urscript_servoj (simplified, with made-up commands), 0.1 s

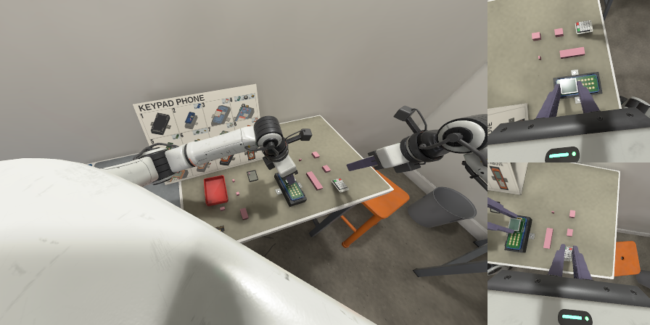R joints 64 35 -61 86 -111 76 -3, 594 -134 129, 29 31 -90, 72 -69 0, 18. L joints 42 25 -53 104 -136 84 13, 499 50 65, 31 -29 -91, -69 -72 -1, 41. Torso joints 378. Base. Head 28 52. Camera 136 36 558, 54 29 -79, 48 -88 0
right: servoj([1.1113, 0.6076, -1.0578, 1.5044, -1.9445, 1.3277, -0.0437])
right: rq_move(218)
left: servoj([0.7368, 0.4437, -0.9164, 1.8201, -2.3760, 1.4691, 0.2276])
left: rq_move(173)
set_torso([0.378])
set_base([0.000, 0.000, 0.0000])
set_head([0.4972, 0.9075])

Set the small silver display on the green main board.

left: servoj([0.7318, 0.4475, -0.9154, 1.8200, -2.3745, 1.4597, 0.2207])
left: rq_move(180)
set_base([0.000, 0.000, -0.0003])
